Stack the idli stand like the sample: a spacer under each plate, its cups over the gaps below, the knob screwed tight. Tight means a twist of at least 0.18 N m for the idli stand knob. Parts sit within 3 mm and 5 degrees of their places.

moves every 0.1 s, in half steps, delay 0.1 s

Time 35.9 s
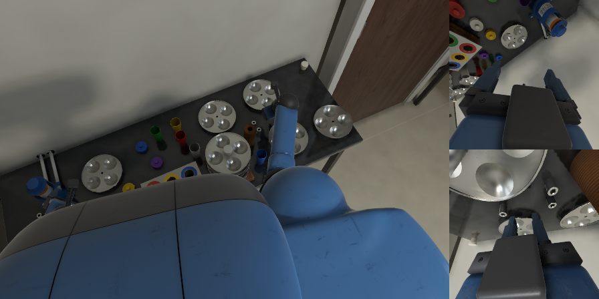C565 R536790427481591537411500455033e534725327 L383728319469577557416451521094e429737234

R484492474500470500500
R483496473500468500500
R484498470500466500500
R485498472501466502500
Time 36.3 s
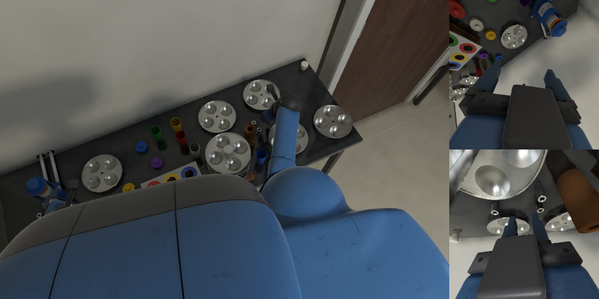C565 R532788421473591532424500435033e534726324 L383728319469577557416451521094e429737234

R483498473501466502500
R484502474500468500500
R484508477500472500500
R487516482500480500500
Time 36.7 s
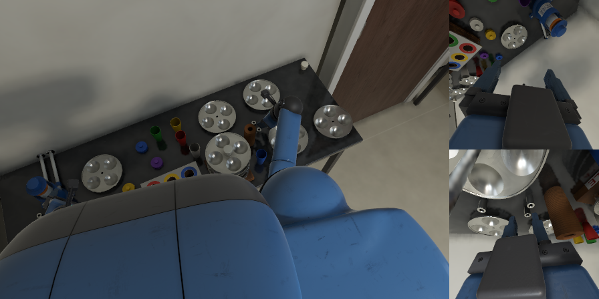C565 R529789416466590526440501420033e534727322 L383728319469577557416451521094e429737234

R490518490498488501500
R494512495498494501500
R499504498500498500500
hold
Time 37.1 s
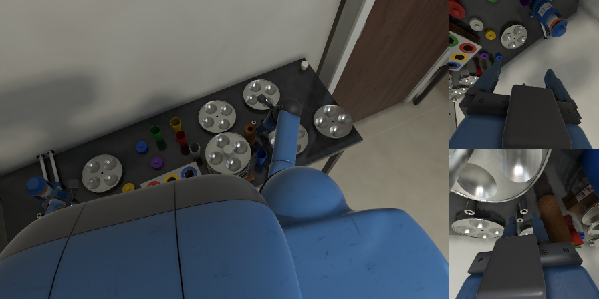C565 R527792414464590522447500415033e534727323 L383728319469577557416451521094e429737234

hold
R500498500
hold
R498498501
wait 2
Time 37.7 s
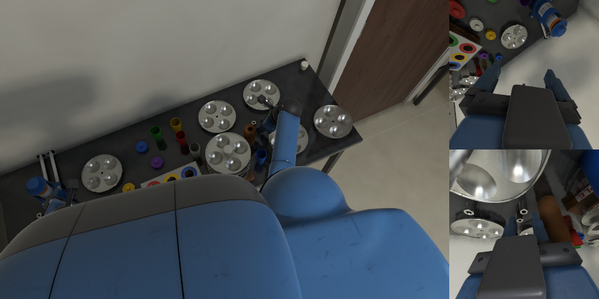C565 R527792414464590523447500415033e534727323 L383728319469577557416451521094e429737234

R500498500
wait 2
R502518499
R502534499
R500538497
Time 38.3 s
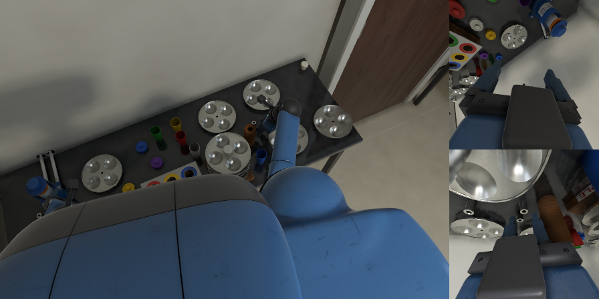C565 R527794414464590523447500415033e534727323 L383728319469577557416451521094e429737234

R500534500
R500526500
R500518500
hold
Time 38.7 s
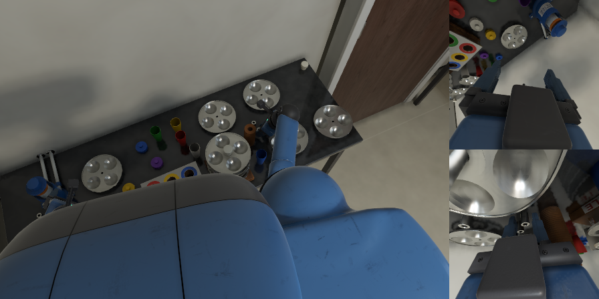C565 R527801414464590523447500415033e534726325 L383728319469577557416451521094e429737234

R500502500
hold
R500500500499500498467
hold
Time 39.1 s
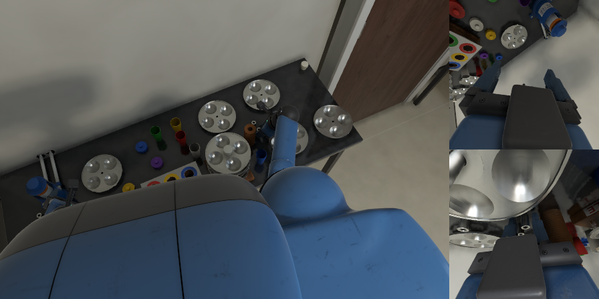C565 R527802414464591522447500415033e534726325 L383728319469577557416451521094e429737234

hold
hold
hold
hold
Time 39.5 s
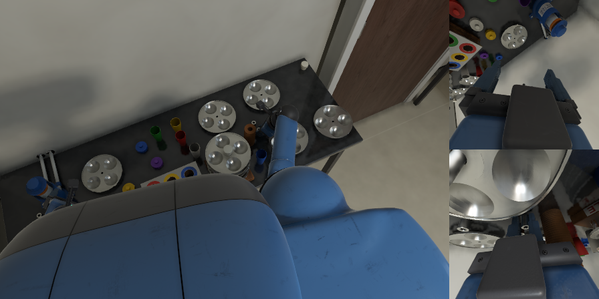C565 R527802414464591522447500415016e534725325 L383728319469577557416451521094e429737234

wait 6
R500500497
hold
hold
hold
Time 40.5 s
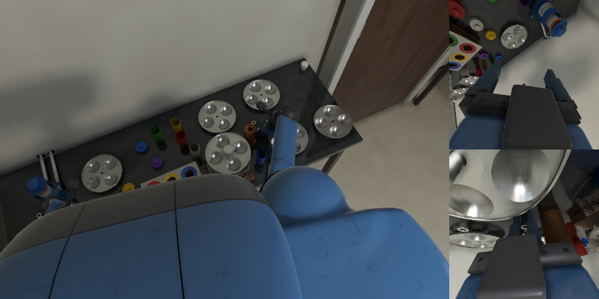C565 R527802413464591522447500415016e534726325 L383728319469577557416451521094e429737234

R504466499500510500500
R509432499500520500500
R519410496500528500500
R530402494500534500500
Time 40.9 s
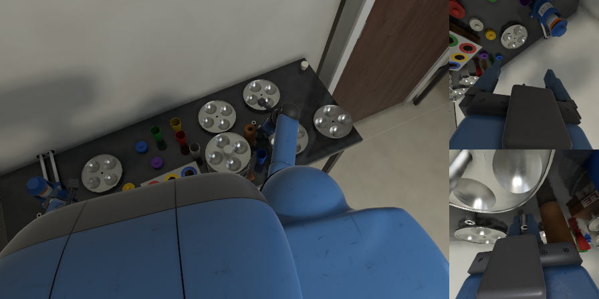C565 R529792413467591526439500421016e533729319 L383728320469577556416451521094e429737234

R544402489500536500500
R552408483500536500500
R561412479500538500500
R566420476498536501500
